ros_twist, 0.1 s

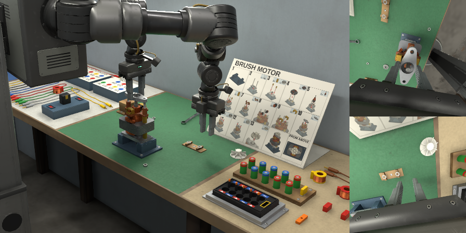R 541 -239 973, 0 0 -100, 15 -99 0, 27. L 378 -46 1082, 0 0 -100, -99 -16 0, 41. Base. Camera -483 -1360 1678, 57 72 -40, 79 -61 1

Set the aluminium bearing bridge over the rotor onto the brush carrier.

right_twist: {linear: {x: 0.000, y: 0.000, z: 0.000}, angular: {x: 0.00, y: 0.00, z: 0.00}}
right_gripper: {position: 0.027}
left_twist: {linear: {x: 0.006, y: -0.004, z: -0.015}, angular: {x: 0.00, y: 0.00, z: 0.00}}
left_gripper: {position: 0.035}
cmd_vel: {linear: {x: 0.000, y: 0.000}, angular: {z: 0.00}}
